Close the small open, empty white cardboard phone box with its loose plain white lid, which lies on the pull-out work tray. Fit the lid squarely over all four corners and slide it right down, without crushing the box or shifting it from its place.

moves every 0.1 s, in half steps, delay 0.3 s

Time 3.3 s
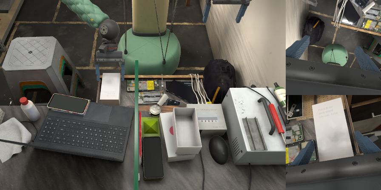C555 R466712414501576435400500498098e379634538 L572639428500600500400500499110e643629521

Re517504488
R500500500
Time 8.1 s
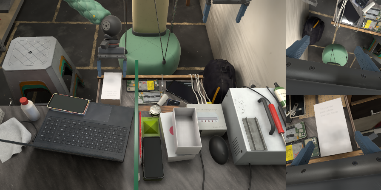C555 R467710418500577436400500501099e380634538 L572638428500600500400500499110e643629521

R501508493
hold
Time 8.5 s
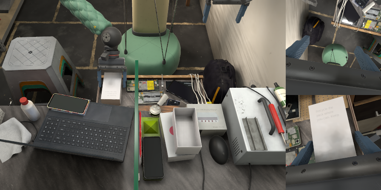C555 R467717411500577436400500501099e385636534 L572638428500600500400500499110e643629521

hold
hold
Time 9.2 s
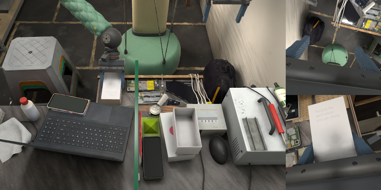C555 R467718410500577436400500501079e385636534 L572639428500600500400500499110e643629521

R506430499
R517414499e492478477
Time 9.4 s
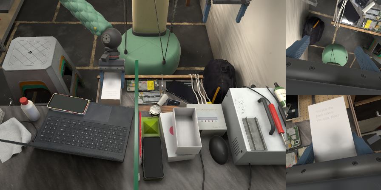C555 R467718410500577436400500501079e385636534 L572639428500600500400500499110e643629521

R537404494e505478467
R560408493e523488459
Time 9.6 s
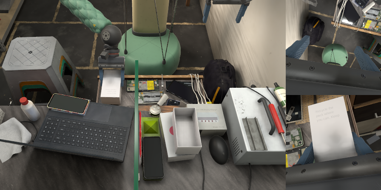C555 R468713411500577436400500501079e384635534 L572639428500600500400500499110e643629521

R584416491e544498452
R590428490e557502450
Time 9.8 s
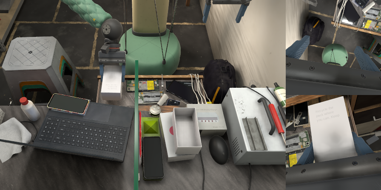C555 R469704410500576436400500501079e382633533 L572638428500600500400500499110e643629521

R598430489500498500500e567502448
R598430489e570502447
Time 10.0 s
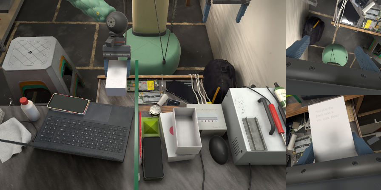C555 R477694409500576436400500501079e383631529 L572638428500600500400500499110e643629521

R597432487e574502445
R593432482e578498443
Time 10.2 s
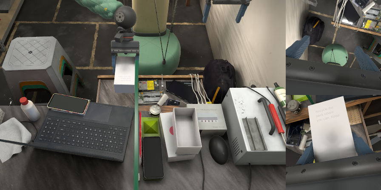C555 R486688408500577436400500501079e388631525 L572638428500600500400500499110e643629521

R595434473e585492440
R594436465e589488438
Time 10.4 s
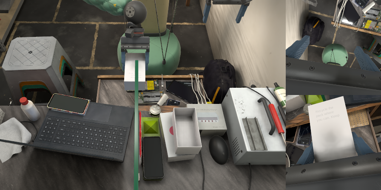C555 R496681407500577436400500500079e394631520 L572639428500600500400500499110e643629521

R588442452e592482437
R580448440
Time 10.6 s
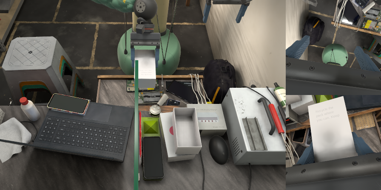C555 R505674404500577436400500500079e401631515 L572639428500600500400500499110e643629521

R569456425500498500500
R561462411
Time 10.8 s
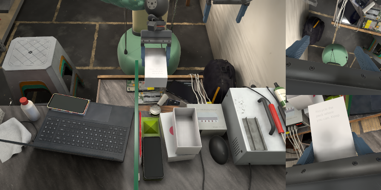C555 R515669400500577436400500500079e409630509 L572639428500600500400500499110e644629521

R547472400e593460443
R535484397e590456447
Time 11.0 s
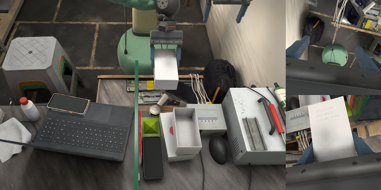C555 R523664393500577436400500500079e417628503 L572639428500600500400500499110e643629521

R525490390e593452449
R520492388e600450453
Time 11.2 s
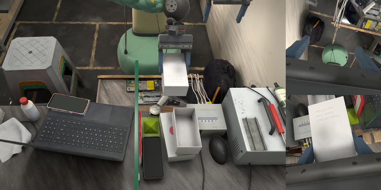C555 R529661383500577436400500499079e427624497 L572639428500600500400500499110e644629521

R518494389e608446456
R517498392e618442460
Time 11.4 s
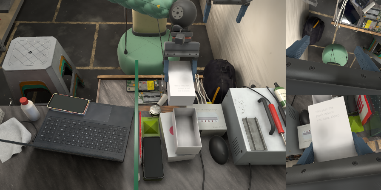C555 R533660372500577436400500499079e434620492 L572639428500600500400500499110e643629521

R513510415e611448468
R508518435
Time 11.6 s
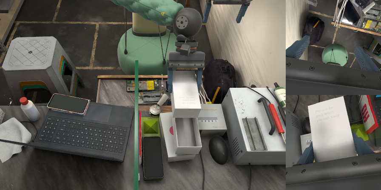C555 R535660360500577436400500499079e443615487 L572639428500600500400500499110e643629521

R501526467
R497524488
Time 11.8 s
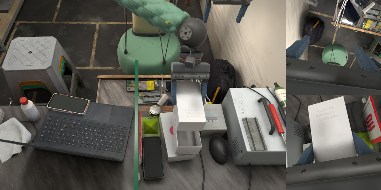C555 R537660349501577436400500499079e453610483 L572639428500600500400500499110e644629521

R494514501
hold
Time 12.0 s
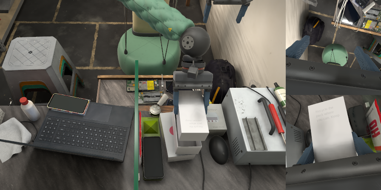C555 R538663343501577436400500499079e461606481 L572639428500600500400500499110e643629521

R497498503
hold
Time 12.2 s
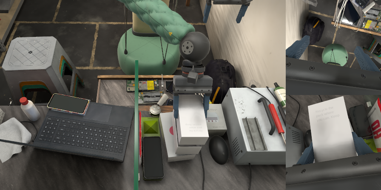C555 R538666342501577436400500499079e464606481 L572639428500600500400500499110e643629521

hold
R496494500502498495500
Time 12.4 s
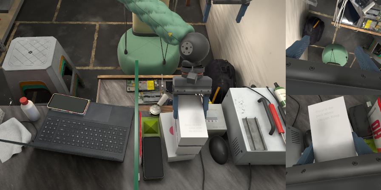C555 R538666342501577436400500499079e464606481 L572638428500600500400500499110e643629521

R492492497502498490500
R488492497503500488500
